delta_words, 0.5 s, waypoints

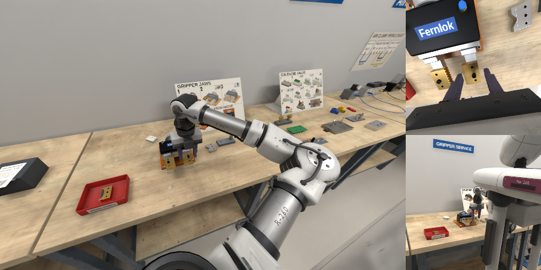R -62 413 391, 0 100 0, 95 0 32, 48. Base. Camera 1385, 0 61 79, 100 0 0

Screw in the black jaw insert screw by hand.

R right 1 up 1 away 1 close 40 B500500500
